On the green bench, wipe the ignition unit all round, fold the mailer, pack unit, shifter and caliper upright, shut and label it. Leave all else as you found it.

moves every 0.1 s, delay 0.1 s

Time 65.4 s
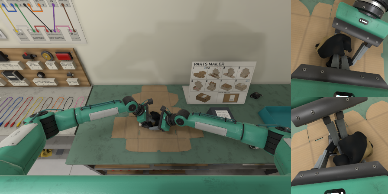C551 R507682342428567521527500596063e623616285 L511677346561579499498500400003e396616307 E500550

hold
R499499498
hold
hold
R499499499
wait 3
L500500499
L500502499
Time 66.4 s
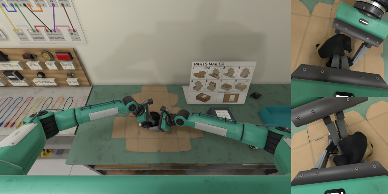C551 R507682342428567521527500596063e622616285 L511677346561579499498500400003e396616307 E500550

L493503500
L481502504
L471501507
L469500507
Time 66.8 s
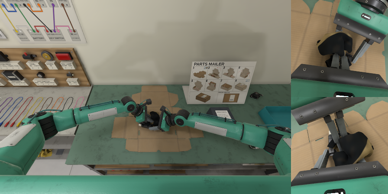C551 R507682342428567520527500596063e622616285 L506678347561579499498500400003e391616305 E500550

L481502504
L502507499
L524507492
L532507488
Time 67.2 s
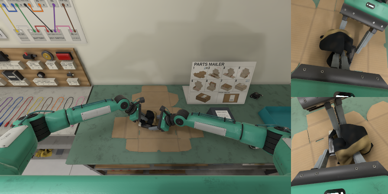C550 R507682342428567520527500596063e623616285 L503677349562578499498501400003e392616305 E500550

L519504493
L494498501
L475499506
L469499507
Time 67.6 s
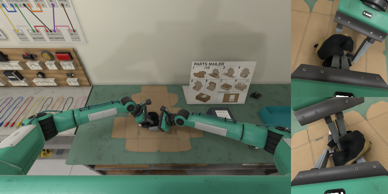C551 R507682342428567520527500596063e622616285 L506679347561579499498500400003e391616304 E500550

L479502500
L496505489
L512507483
L524506484
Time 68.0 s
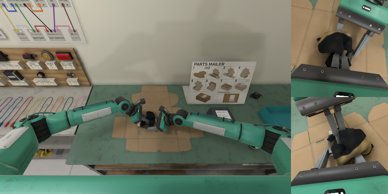C551 R506682342427566520526500596063e622616285 L503679346563578499498501400003e390617303 E500550

L517503491
L494501497
L475501502
L468501505
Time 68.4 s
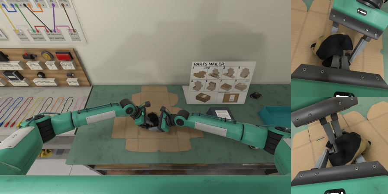C551 R507682342428566520527500596063e622616285 L505679344562579500498501400003e389617302 E500550

L479503502
L499506498
L515508495
L525506492
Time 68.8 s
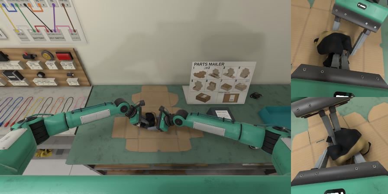C550 R506682342427566520527500596063e622616285 L503679345563578499498500400003e390618302 E500550

L516503488
L491500484
L472500485
L464503492
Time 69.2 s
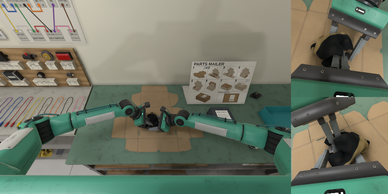C551 R505682340427566519526501597063e621616285 L505678341563578501499502400003e387618300 E500550

L474506495
L499507492
L516507491
L527506487
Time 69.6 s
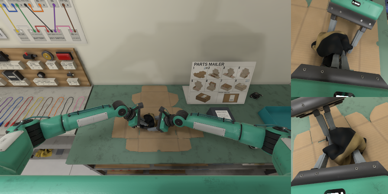C550 R507682341427566519526500597063e623616285 L502678341562578500498502400003e387618300 E500550

L520505488
L498505494
L478505499
L468505501
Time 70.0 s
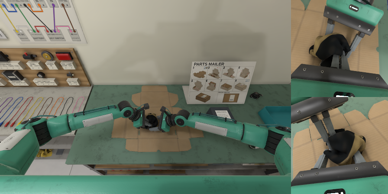C551 R506682341428567519526501597063e622616285 L503678341563578500498502400003e386618300 E500550

L469499501
L474491500
L481478499
L486462499
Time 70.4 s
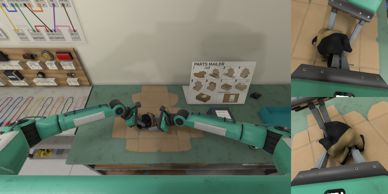C551 R507682342428567520527500596063e623616285 L493674341561579499498500400003e380614297 E500550

L483454500
L481452499
L486463499
L494482499
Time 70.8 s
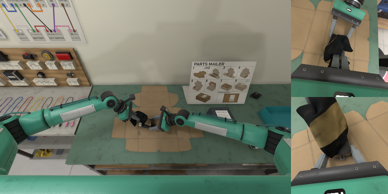C551 R507682342428567520528500596063e623616285 L487657341561579499498501400003e372605297 E500550

L499495499
hold
hold
L500500499
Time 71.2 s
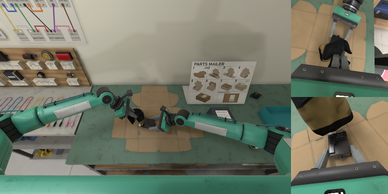C551 R507682342428567520527500596063e623616285 L486654341561579499498500400003e371605297 E500550

hold
hold
hold
hold
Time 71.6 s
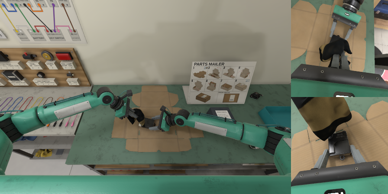C551 R507682342428567520527500596063e623616285 L486654341561579499498500400003e371605297 E500550

hold
hold
hold
hold
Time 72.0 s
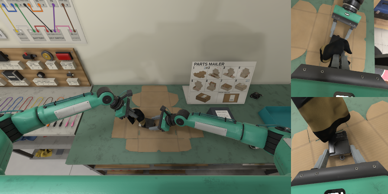C551 R507682342428567520527500596063e623616285 L486654341561579499498500400003e371605297 E500550

hold
hold
hold
hold
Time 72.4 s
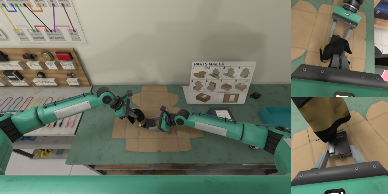C551 R507682342428567520527500596063e623616285 L486654341561579499498500400003e371605297 E500550

hold
hold
hold
hold
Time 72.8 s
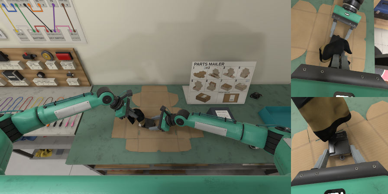C551 R507682342428567520527500596063e623616285 L486654341561579499498500400003e371605297 E500550

hold
R500499499500500500522
hold
hold
